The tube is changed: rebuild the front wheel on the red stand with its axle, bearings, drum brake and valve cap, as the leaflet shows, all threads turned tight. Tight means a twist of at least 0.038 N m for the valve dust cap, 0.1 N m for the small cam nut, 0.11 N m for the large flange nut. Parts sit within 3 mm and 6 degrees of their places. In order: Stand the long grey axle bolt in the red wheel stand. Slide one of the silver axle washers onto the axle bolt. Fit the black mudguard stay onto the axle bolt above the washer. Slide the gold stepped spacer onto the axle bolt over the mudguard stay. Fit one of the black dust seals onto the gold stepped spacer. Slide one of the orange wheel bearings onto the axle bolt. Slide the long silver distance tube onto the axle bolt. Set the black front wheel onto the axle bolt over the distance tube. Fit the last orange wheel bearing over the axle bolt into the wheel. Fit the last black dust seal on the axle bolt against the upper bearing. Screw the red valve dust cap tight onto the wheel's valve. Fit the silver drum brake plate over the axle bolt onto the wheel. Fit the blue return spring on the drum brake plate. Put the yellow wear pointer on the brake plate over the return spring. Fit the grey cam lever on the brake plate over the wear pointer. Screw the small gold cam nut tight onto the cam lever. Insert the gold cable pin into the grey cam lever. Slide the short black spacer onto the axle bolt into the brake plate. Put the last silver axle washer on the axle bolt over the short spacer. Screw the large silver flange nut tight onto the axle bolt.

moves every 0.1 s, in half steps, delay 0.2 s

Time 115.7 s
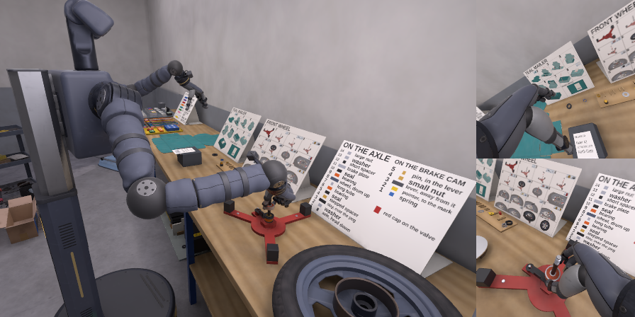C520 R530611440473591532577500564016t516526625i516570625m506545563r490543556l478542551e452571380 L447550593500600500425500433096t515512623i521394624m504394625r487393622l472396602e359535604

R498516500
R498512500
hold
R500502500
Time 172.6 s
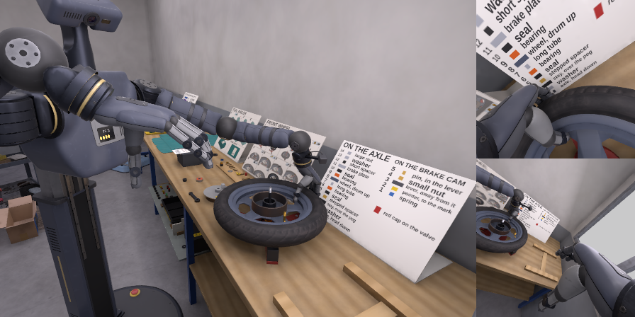C520 R474538346525597507593474527096t515489624i521603625m504605626r487605622l472603603e374525299 L563612456470594483416466457063t515494624i521416625m504416625r487415622l472418609e491558503

hold
L498502496500504502500
L500496488500510502500t499470497i499517499m501509499r501505499l500503500
L504496480500516502500t499474497i499515499m501508499
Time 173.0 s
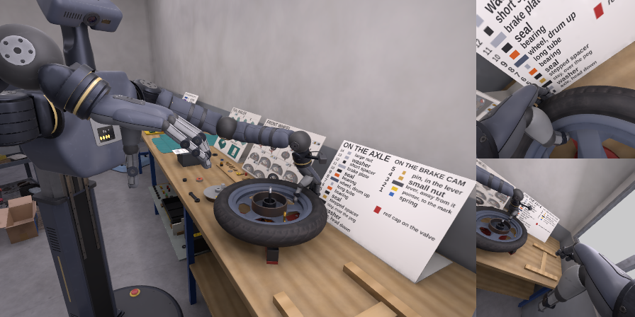C520 R474538346525597507593474527096t515489624i521603625m504605626r487605622l472603603e374525299 L563611456470594483416466458063t515494624i521416625m504416625r487415622l472418609e491558503

L508496472500520500500t498477498i500515499
L508496462500526500500t498479498i500514499m500507499
L508496456500532500500t497480499i500513499r501504500
L506496452498534500500t497482499i500512499
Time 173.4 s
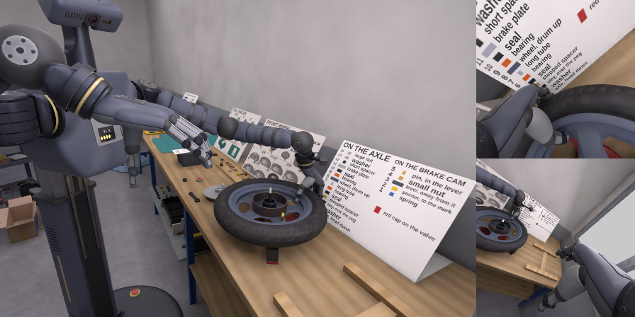C520 R474538346525597507593474528096t515489624i521603625m504605626r487605622l472603603e374525299 L565611452467594488411465470063t516494624i520416625m504416625r488415621l471419609e493556498

L504496450498534500500m501506499l502503500
L500496450500534500500t497483499
L498496450500534500500
L494496452498534500500r500504500
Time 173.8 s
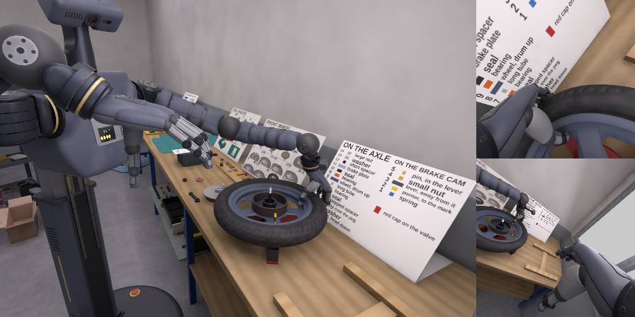C520 R474538346525597507593474528096t515489624i521603625m504605626r487605622l472603603e374525299 L566611441465594498406465495063t515494624i520416625m504416625r488415621l471419609e494555490

L492496452498534498500
L488496454500534500500
L486496452500534500500t497484499i501511499
L482496452498534500500
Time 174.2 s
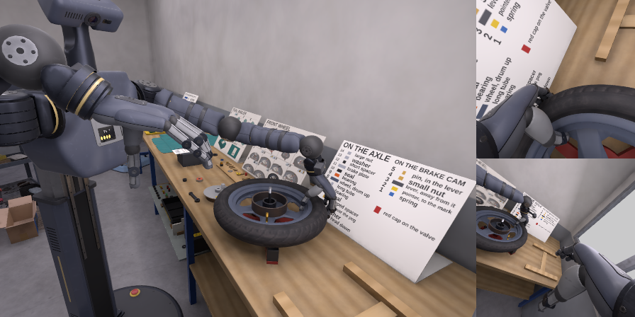C520 R474538346525597507593474528096t515489624i521603625m504605626r487605622l472603603e374525299 L565611433465594506408465518063t515494624i520416625m504416625r488415621l471419609e494553483

L480496452498534500500
L478496456498534500500
L476496458498534500500
L474496460500534500500
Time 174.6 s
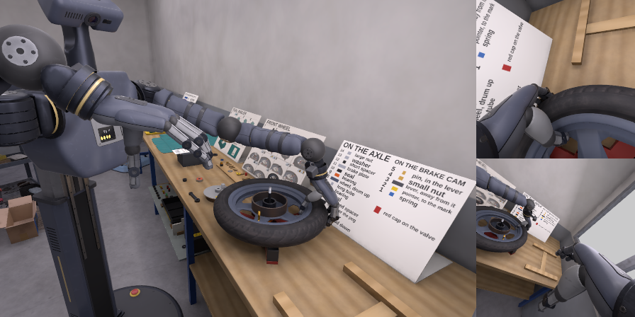C520 R474538346525597507593474527096t515489624i521603625m504605626r487605622l472603603e374525299 L562612424468594514415465540063t515494624i520416625m505416625r488415621l472419609e494553477

L470496460500534500500e496500492
L468496462498532500500e496504496
L468494466498532500500e496506496
L466496468500534500500e494504496
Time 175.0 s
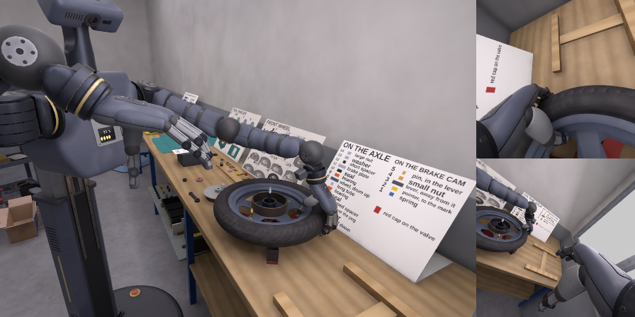C520 R474539346525597507593474527096t515489624i521603625m504605626r487605622l472603603e374525299 L558612417472594520426465557064t514494624i520416625m505416625r488415621l472418609e493553474

L464496470500532500500e494506498
L466496474500528500500e496506498
L470496480498524500500t500484500i500510500m499506499l503503501e498506502
L476496486498518500500e498506504
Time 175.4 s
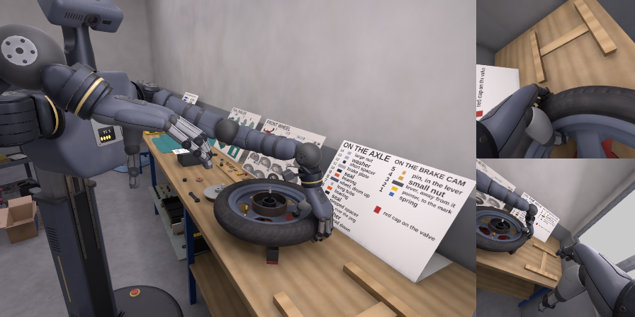C520 R474538346525597507593474527096t515489624i521603625m504605626r487605622l472603603e374525299 L552612411477594526440465572064t514495624i520416625m505416625r488415621l472418609e493554472

L482496490500514500500e498502502
Lr500504500l502502500e498502500
Ll502501500
Lm500505499l501501500
